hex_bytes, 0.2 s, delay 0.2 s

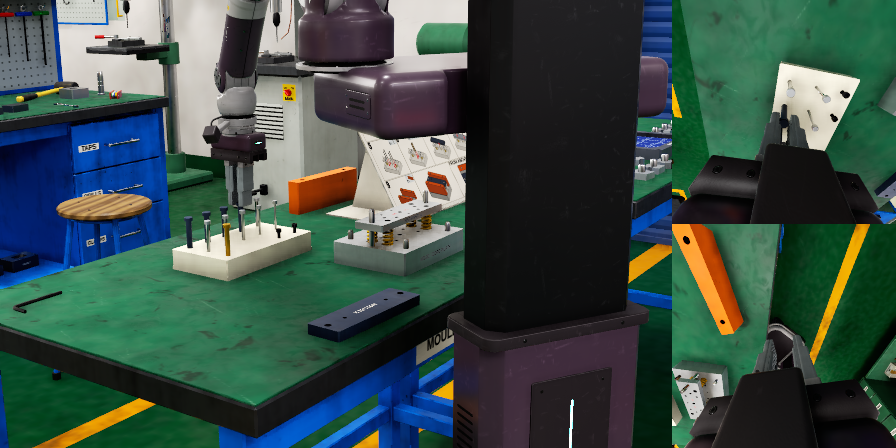R 490 308 1796, -1 100 0, 96 1 -27, 26. L -184 389 1738, -1 100 0, 81 0 -59, 14. Base. Camera 487, 0 25 97, 100 2 0

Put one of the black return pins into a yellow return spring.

800800800800800800B9B8057FD703800800800FF0800800800
